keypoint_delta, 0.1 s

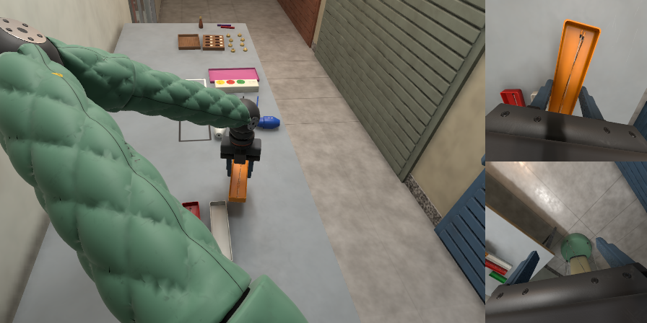R 543 380 407, 0 100 0, 89 0 -45, 110. L 23 669 657, 0 100 0, 100 0 -6, 49. Camera 751, 3 69 73, 100 -5 0

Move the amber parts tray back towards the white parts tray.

R500500500499500499500500499 L521500463495500499504500498
